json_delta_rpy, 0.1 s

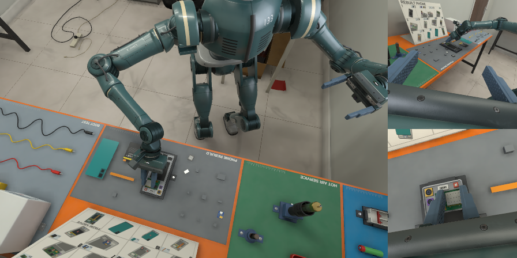R 518 -438 36, 57 -27 -78, -43 -90 -1, 25. L 424 201 260, 13 -98 -12, -99 -13 -3, 110. Base. Camera 701 -282 797, -44 5 -90, 17 98 -2

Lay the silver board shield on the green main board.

{"right": {"position": {"x": 0.0, "y": -0.1, "z": -1.0}, "rotation": {"roll": -0.2, "pitch": 0.1, "yaw": 0.0}, "grip": 0.20}}
